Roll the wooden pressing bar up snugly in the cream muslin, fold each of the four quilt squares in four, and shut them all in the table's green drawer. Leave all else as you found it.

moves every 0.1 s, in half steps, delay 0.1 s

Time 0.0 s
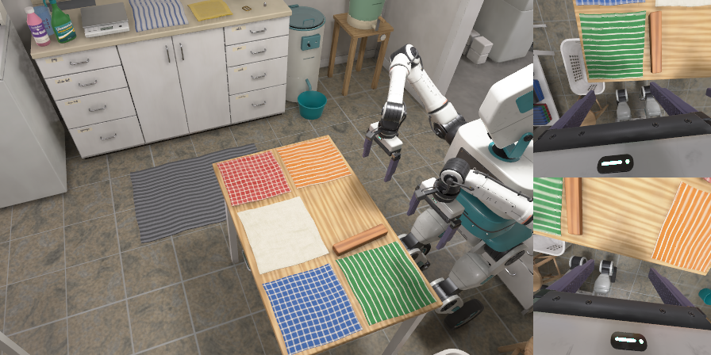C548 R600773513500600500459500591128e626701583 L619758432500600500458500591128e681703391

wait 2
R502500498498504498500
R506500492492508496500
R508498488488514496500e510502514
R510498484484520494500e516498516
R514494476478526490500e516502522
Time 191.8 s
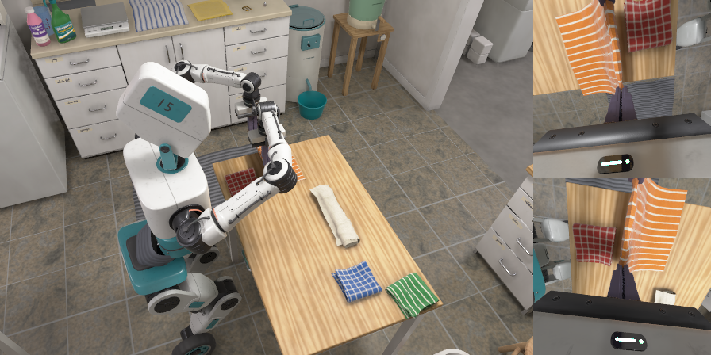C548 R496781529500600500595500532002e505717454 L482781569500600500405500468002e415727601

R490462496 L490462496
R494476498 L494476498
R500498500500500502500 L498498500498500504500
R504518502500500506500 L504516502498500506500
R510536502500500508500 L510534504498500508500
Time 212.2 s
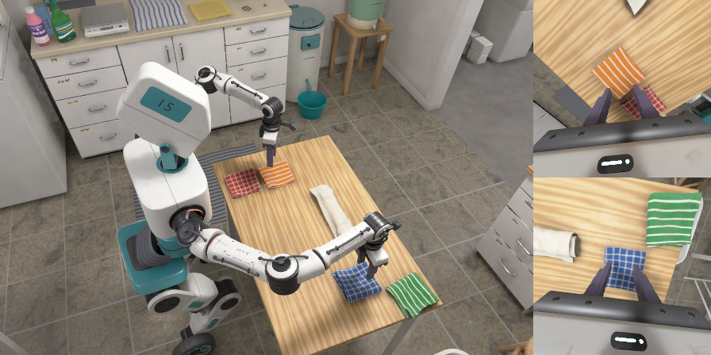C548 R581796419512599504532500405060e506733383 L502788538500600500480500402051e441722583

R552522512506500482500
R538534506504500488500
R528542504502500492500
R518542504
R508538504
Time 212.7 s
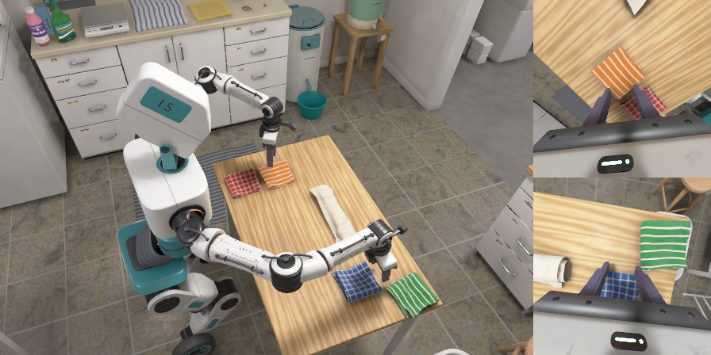C548 R593805421524597508532500405060e509737385 L502788538500600500480500402051e441722583

R504532502
R502526500
R502514500
R500504500
hold
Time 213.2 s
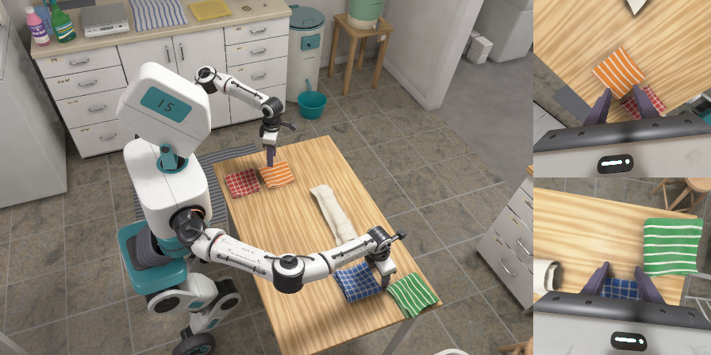C548 R594811422524597508532500405060e509739386 L502788538500600500480500402051e441722583

hold
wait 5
R490500496
R480500492
R474500490500500502500
R472500490500500504500
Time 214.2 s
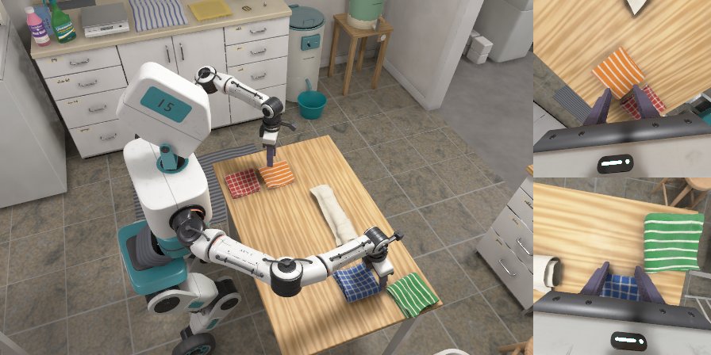C548 R590811420524597508532500405060e507739382 L502788538500600500480500402051e441722583

R466500492500500504500e486494478
R462500494498500504500e482494476
R456500494498500504500e482500474
R452502496498500506500e478504472
R450500498e478502472
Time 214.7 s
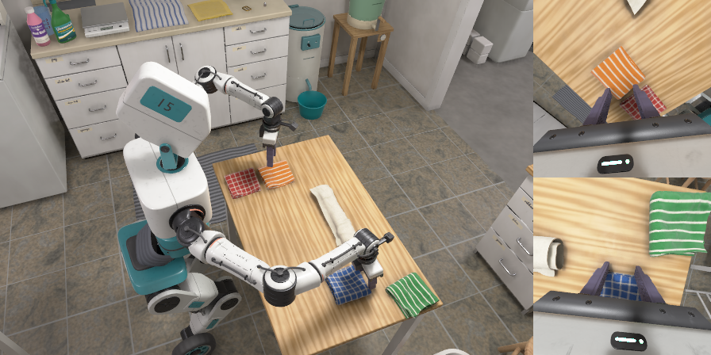C548 R579811419520598507532500405060e502739375 L502788538500600500480500402051e441722583

R448500498498500506500e478504474
R446500496e478506474
R446502496498500506500e476506474
R444502494498500508500e476504476
R442502494
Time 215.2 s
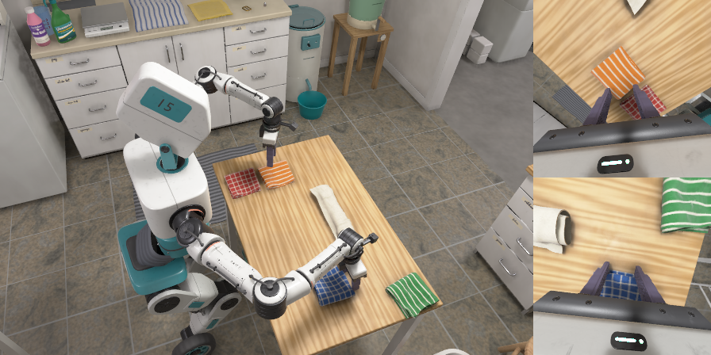C548 R565812418516599505532499405060e495740367 L502788538500600500480500402051e441722583

R438500494500500506500
R436500492498498508500
R434500494498498508500
R432500494498500508500
R432500492498500508500
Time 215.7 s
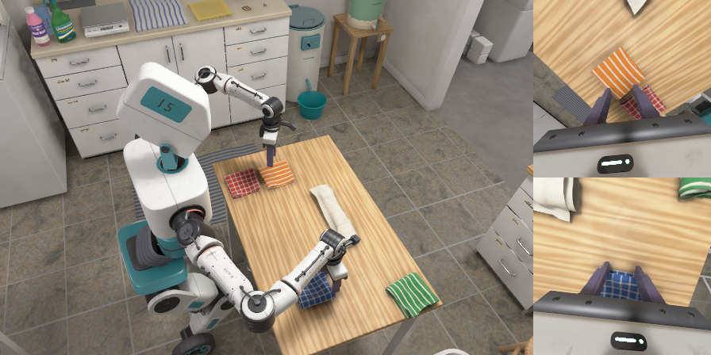C548 R547812416511599504532500405060e487745360 L502788538500600500480500402051e441722583

R434502492498500508500
R434502492498500508500
R436502492498500508500
R438502494498500508500
R442500494498500506500
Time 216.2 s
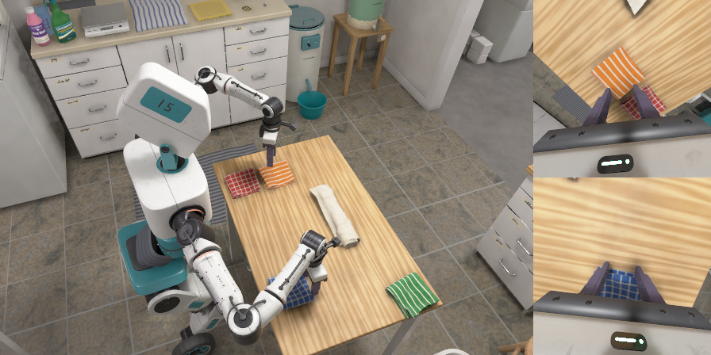C548 R529812414504600502532500405060e479751355 L502788538500600500480500402051e441722583

R448500494498500506500
R454502494498500506500
R462502496498500506500
R468500496
R482500498
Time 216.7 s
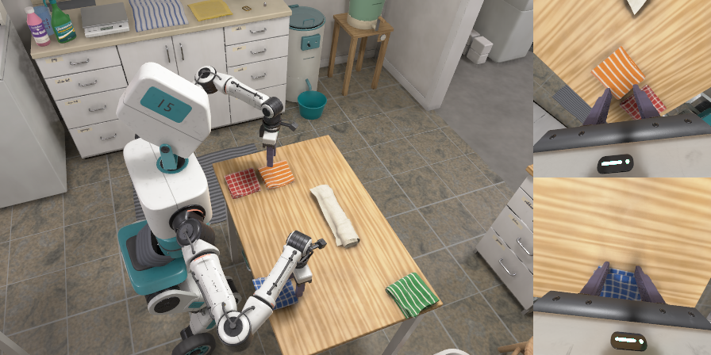C548 R518812412501600500532500405060e473754352 L502788538500600500480500402051e441722583

R494500500
hold
R500500500
R504496500
R518480506
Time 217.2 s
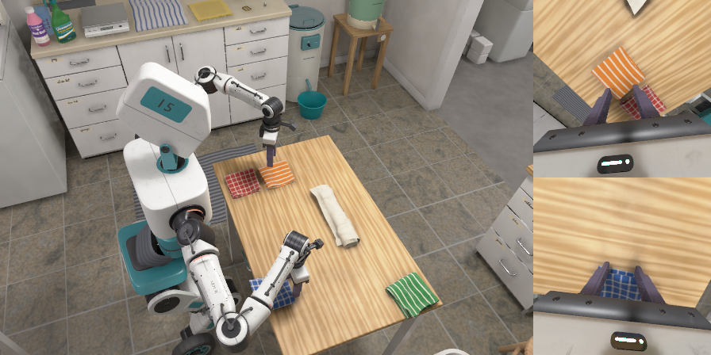C548 R517812412500600500532500405060e473754352 L502788538500600500480500402051e441722583

R536462512
R550460514
R558466512502500496500
R570470504504500490500
R580470496504500484500
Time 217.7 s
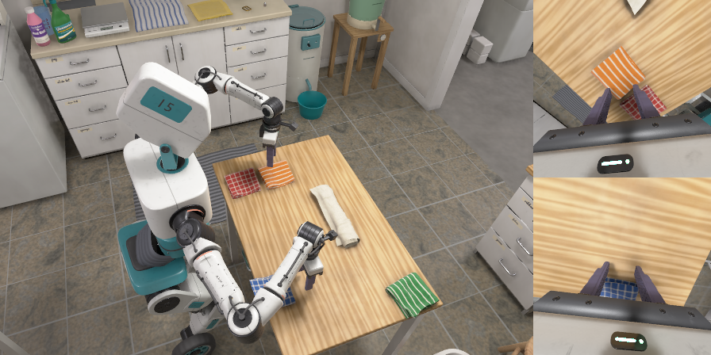C548 R531802415503600502532500405060e482748356 L502788538500600500480500402051e441722583

R590472490506500480500
R596474486508500476500
R602478482508500472500
R606480480510500470500
R608482480510500470500e500494502
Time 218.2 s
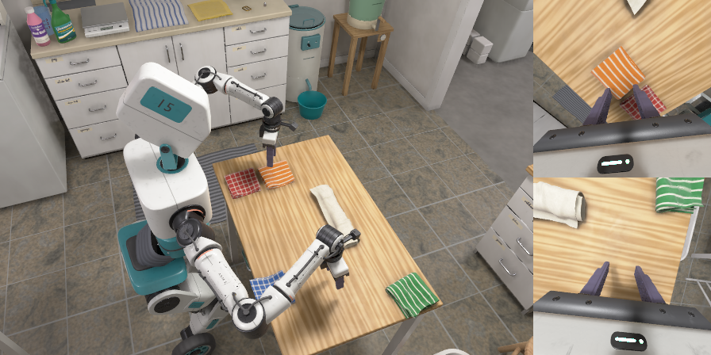C548 R557796411525596509533500405060e484746358 L502788538500600500480500402051e441722583

R606486480510500470500e504492504
R604488484508500470500e508494506
R602492486508502472500e512492510
R598496494508502476500
R596500498508500478500
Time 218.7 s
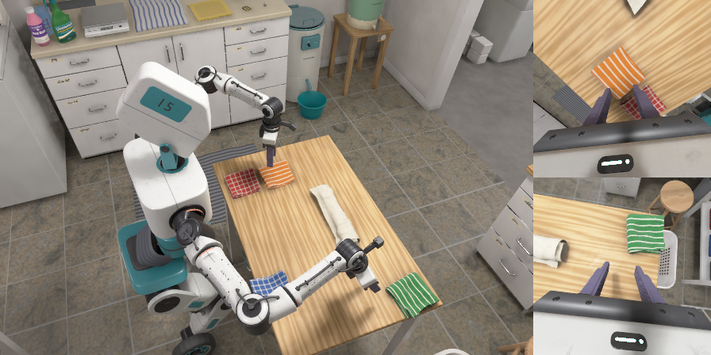C548 R585793407547587516532500405060e488743361 L502788538500600500480500402051e441722583

R596506500506500476500
R598506502506500476500
R596508504508500478500
R596510506508500478500
R590512506506500480500
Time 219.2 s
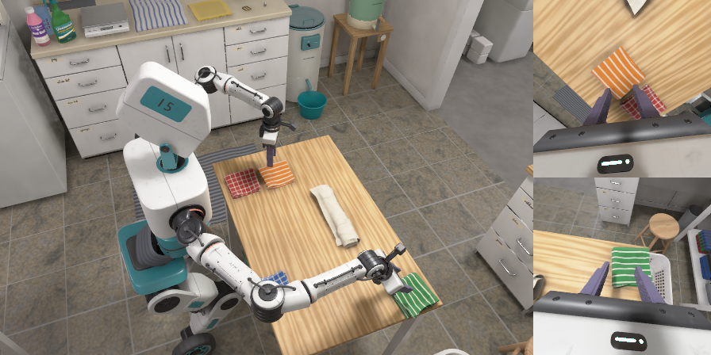C548 R611794408563575522532500405060e498742369 L502788538501600500480500402051e441722583

R584514508506500482500e542504548
R576516508504500486500
R566518508502502490500
R558526510502502494500
R552532512502500496500
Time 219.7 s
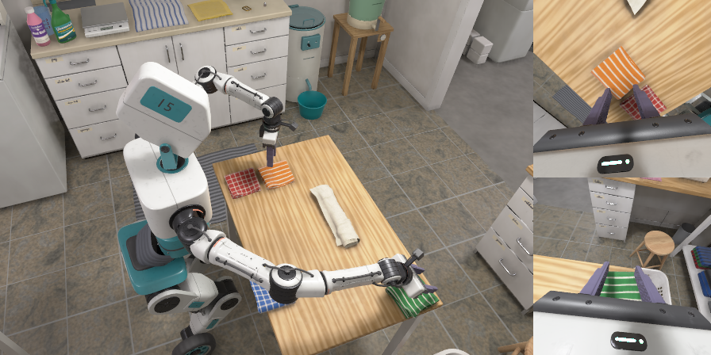C548 R631799410570567524532500405060e509746384 L502788538501600500480500402051e441722583

R538540510
R524540506500500498500
R512536502
R506530500500502498500
R502516500
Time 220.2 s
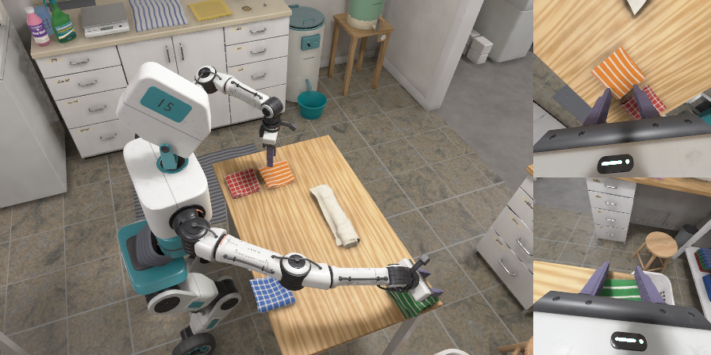C548 R637809411571566524532500405060e514754395 L502788538500600500480500402051e441722583

R500506500
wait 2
R500500502
hold
R496500500500500502500
R488500496498500504500
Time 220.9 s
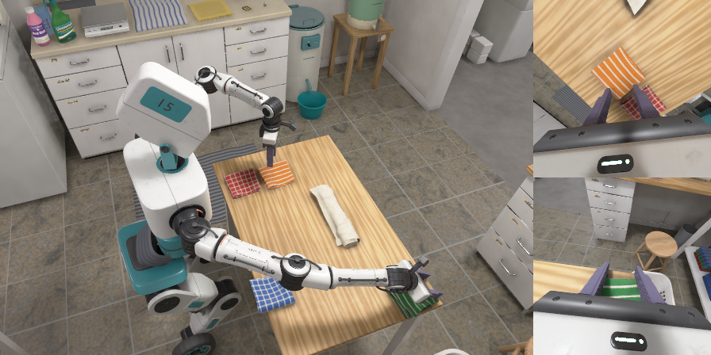C548 R637810411571566524532500405060e514754395 L502788538500600500480500402051e441722583

R482500492498500506500
R478502490498500508500
R474502492496500510500
R470502490496500512500
R466502490496500512500
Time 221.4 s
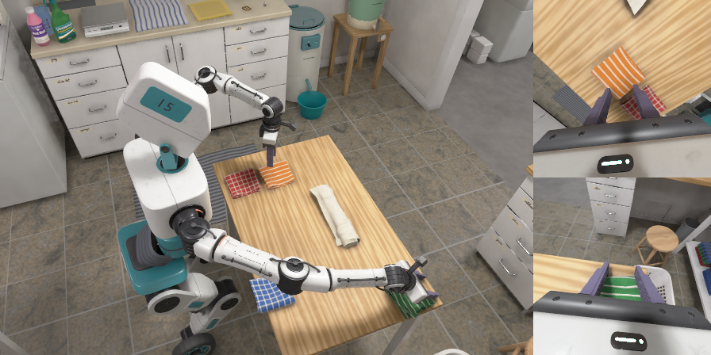C548 R631810410567571522532500405060e512751389 L502788538500600500480500402051e441722583

R462502488496500514500e490476480
R458502488494498516500
R456500486494500516500
R454502486496500516500
R456502488496500516500
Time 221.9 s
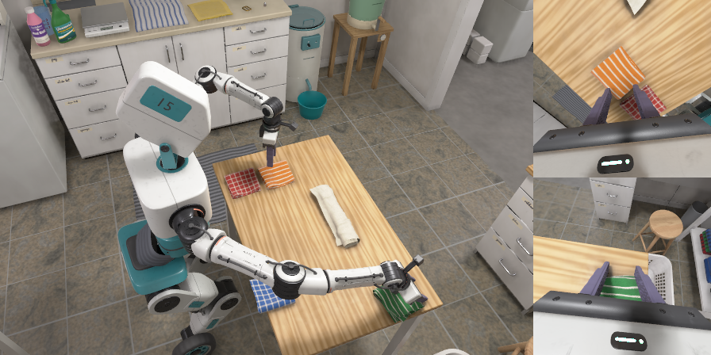C548 R620810406556580519532500405060e508745382 L502788538500600500480500402051e442722583

R462502490496500514500
R468500492496500512500
R478500492496500510500
hold
hold
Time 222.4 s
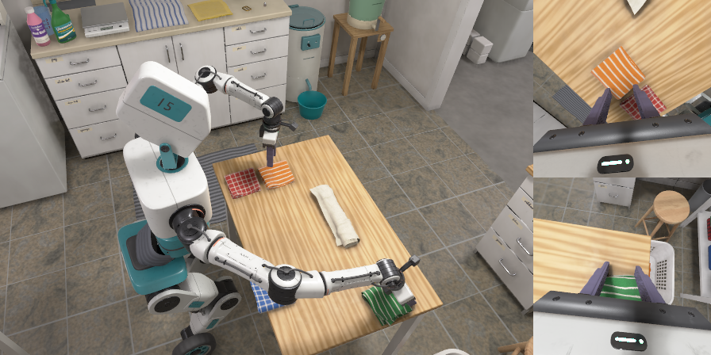C548 R612811403547587516532500405060e506744380 L502788538500600500480500402051e442722583

hold
hold
R486500496498500506500
R472502492496500514500
R462502488494500518500
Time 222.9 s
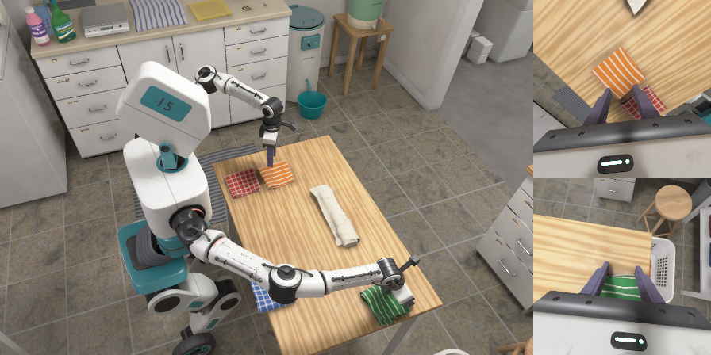C548 R609811403543589514532500405060e506743380 L502788538500600500480500402051e442722583

R458500488494500520500
R456502486492500522500e502484508
R454502486492500522500
R452500486494500520500
R450502486494500520500
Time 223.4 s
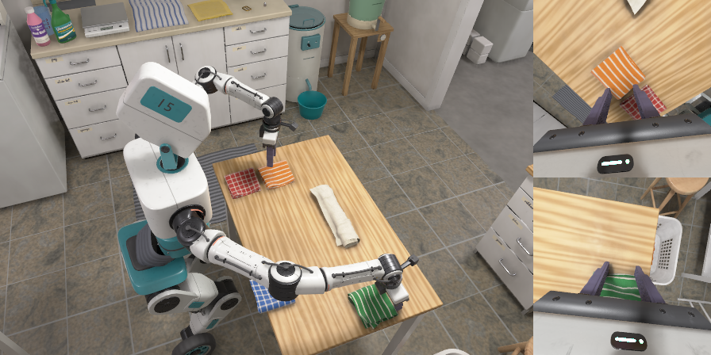C548 R597811399525596508532500405060e506740380 L502788538500600500480500402051e441722583

R448502486494500518500
R446502484494500518500
R444502482494500518500
R444502484496500516500
R446502486496500514500
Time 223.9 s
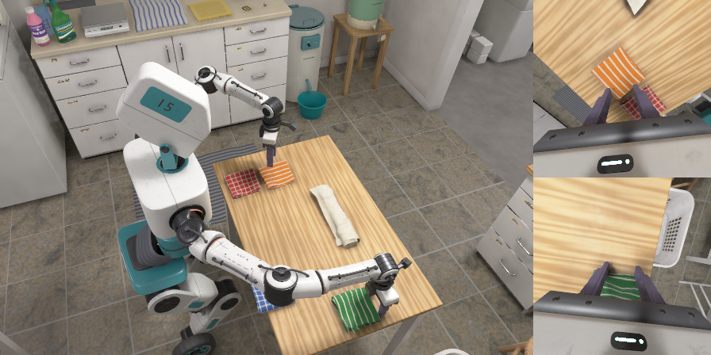C548 R582812395510599503532500405060e503740376 L502788538500600500480500402051e441722583

R446502486496500512500e480496476
R446502484496498510500e478496474
R446502484498500510500
R446502484498500508500
R446500484
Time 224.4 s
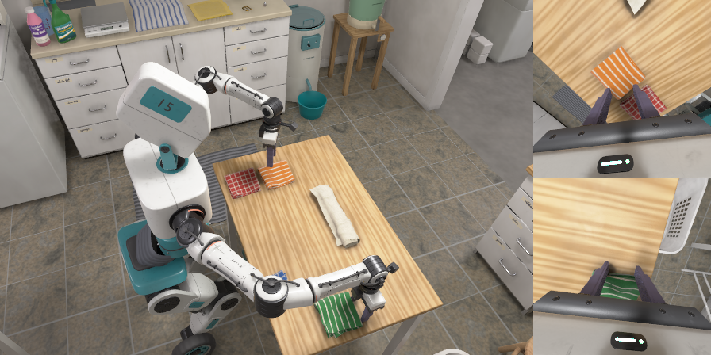C548 R568812391501600500532500405060e495740368 L502788538500600500480500402051e441722583

R444500482500500502500
R442500482
R438500482
R436500482
R436500480
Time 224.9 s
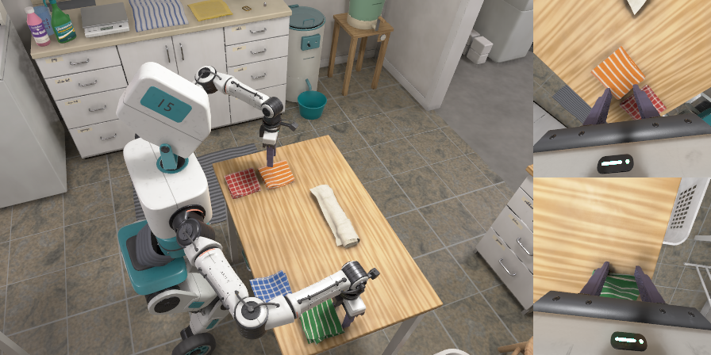C548 R551812386501600500532500405060e482749356 L502788538500600500480500402051e441722583

R438500480
R440500482
R442500482
R448500484
R452502486
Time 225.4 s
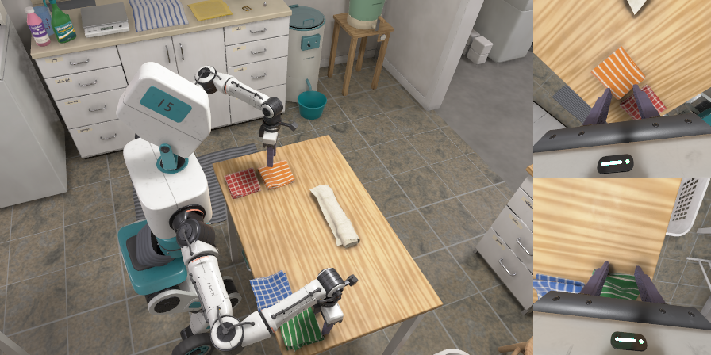C548 R535812381501600500532500405060e467758350 L502788538500600500480500402051e441722583

R460502488
R468500490
R482500494
R494500498
hold
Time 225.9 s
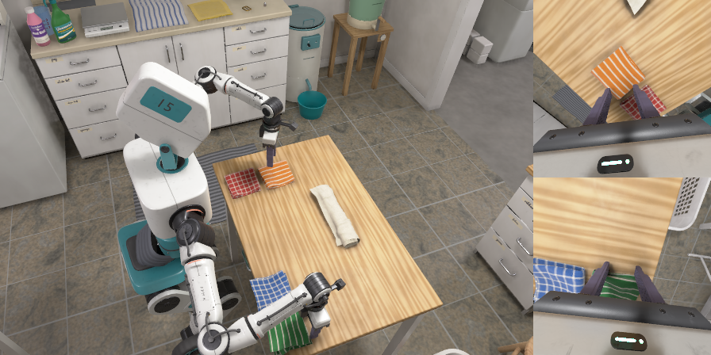C548 R529812378500600500532500405060e461762349 L502788538500600500480500402051e441722583

hold
hold
R514482506
R528464510
R534458516500498500500
R534462520500496500500
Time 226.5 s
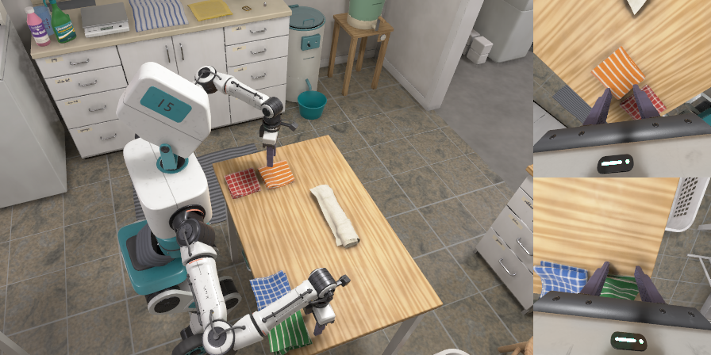C548 R533806380500600500533500405060e467758350 L502788538500600500480500402051e441722583

R532466532500490500500
R528468544500482500503
R526470556500476500500
R524472566500472500500
R522474574500468500500
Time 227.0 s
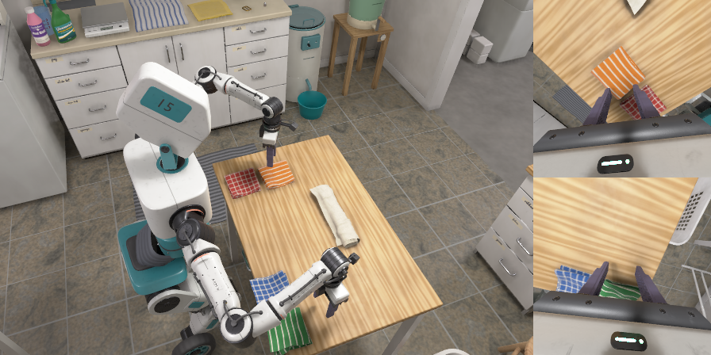C548 R541797393500600500549500413063e479749355 L502788538500600500480500402051e441722583

R522476578500466500500
R520478582500464500500
R518482582502464498503e544458538
R518488578502466498500e540462538
R520490574500468500500
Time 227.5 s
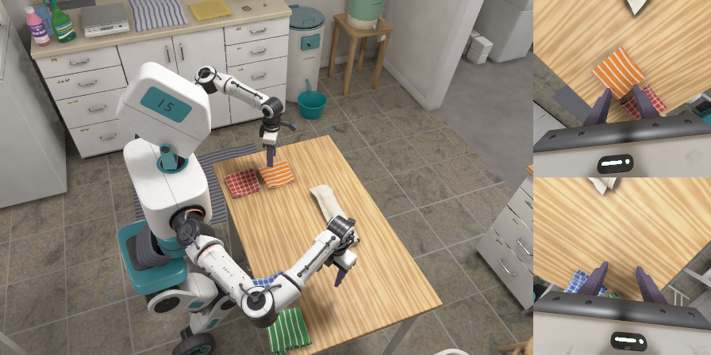C548 R546792415500600500575500433066e492739365 L502788538500600500480500402051e441722583

R520496572500468500500
R520500570502470500500
R518500570502470500500
R520500570502470498503
R520502574500470498500
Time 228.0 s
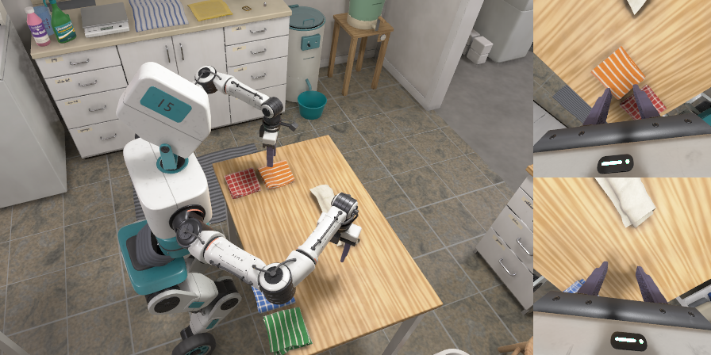C548 R551791435500600500591500458066e503733378 L502788538500600500480500402051e441722583

R518502574500468500504
R518502576502468500500e530482560
R520502574502468498500
R518502574500468498500
R516502572500470500500
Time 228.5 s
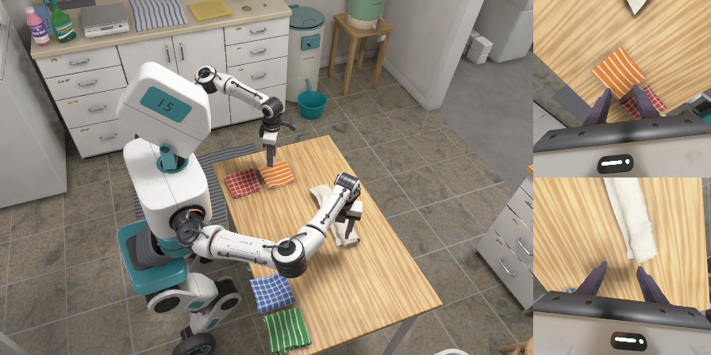C548 R556792455500600500599500487070e512729395 L502788538500600500480500402051e441722583

R516502568502472500500
R516504566502472498500
R514504564500474498500
R514504560500474500503
R512504554500476500500
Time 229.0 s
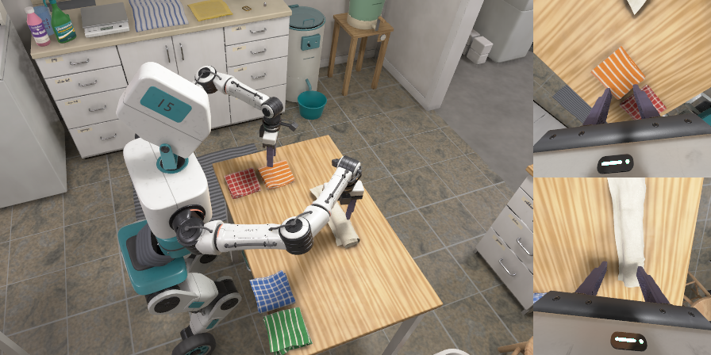C548 R560793473499600500599501513070e516730413 L502788538500600500480500402051e441722583

R512506546502480498500e504498544
R510510540502482498500
R508516536500484498500
R506530530500486500500
R506534524500490500500
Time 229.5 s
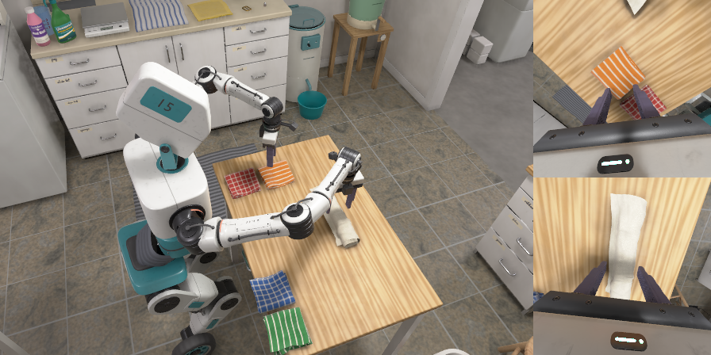C548 R563797484500600500595500530073e517732424 L502788538500600500480500402051e441722583

R504524512500494500500
hold
R500500500
hold
R500502500
R500510500
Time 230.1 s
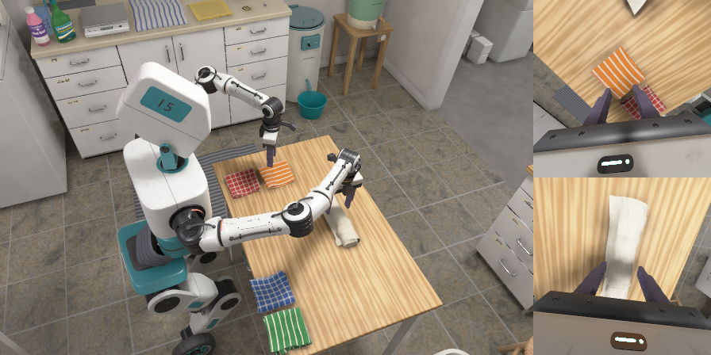C548 R563800485500600500595500532073e518734426 L502788538500600500480500402051e441722583

R500520500
R500526498
R500528500
R498530500
R498530500
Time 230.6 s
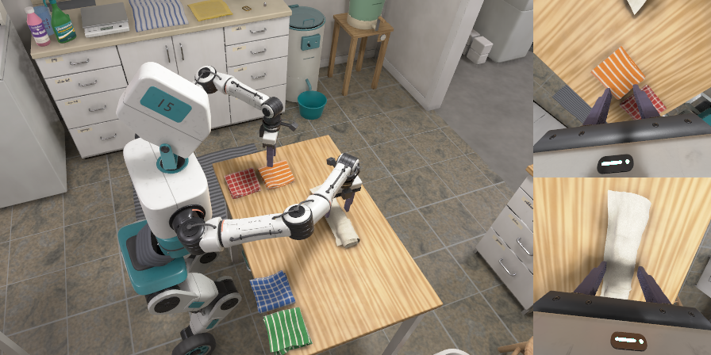C548 R563807485500600500595500532073e519737425 L502788538500600500480500402051e441722583

R500524500
R500520500
R500512500
hold
hold
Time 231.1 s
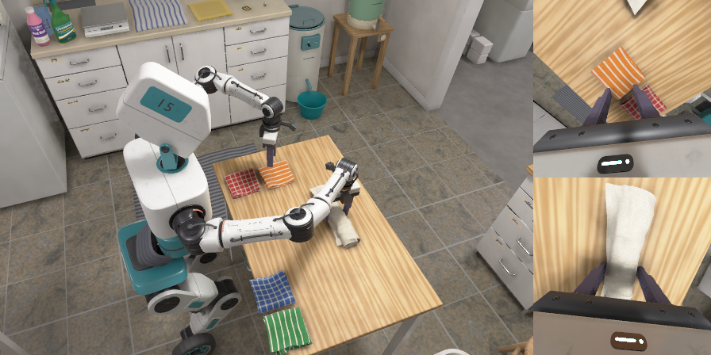C548 R563812485500600500595500532073e519739425 L502788538500600500480500402051e441722583

hold
R500500500500500500489
hold
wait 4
R500500500500500500490
R500500500500500500490
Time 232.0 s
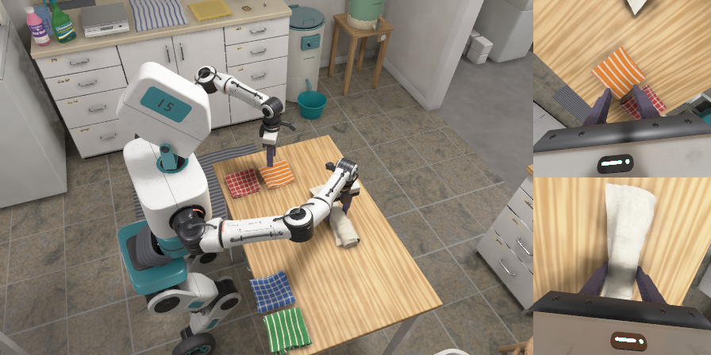C548 R563812485500600500595500532053e519739425 L502788538500600500480500402051e441722583

R500500500500500500497
hold
R500500500500500500490
hold
R498500500500500500490
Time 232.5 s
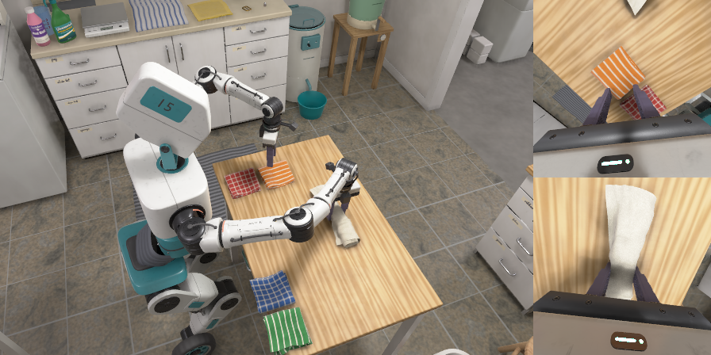C548 R563812485500600500595500532046e519739425 L502788538500600500480500402051e441722583

R498500500500500500490
R500500500500500500490
hold
hold
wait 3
R492484498e496484490
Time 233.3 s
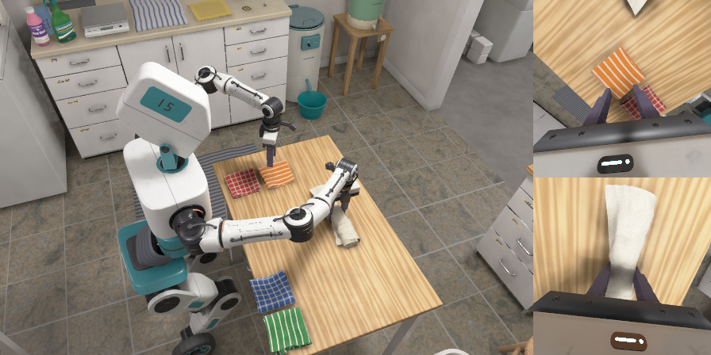C548 R563812485500600500595500532046e519739425 L502788538500600500480500402051e441722583

R484470496e496476486
R478468494
R470474492
R456480488
R442484484
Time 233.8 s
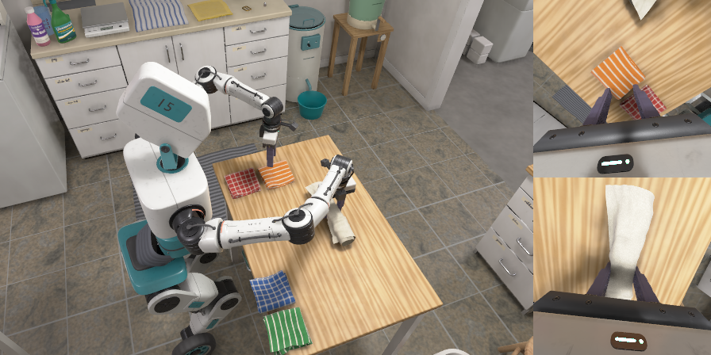C548 R555805483500600500595500532046e518734418 L502788538500600500480500402051e441722583

R428488480
R420490476e488484446
R414492476e486484448
R414496476e486486454
R416498476
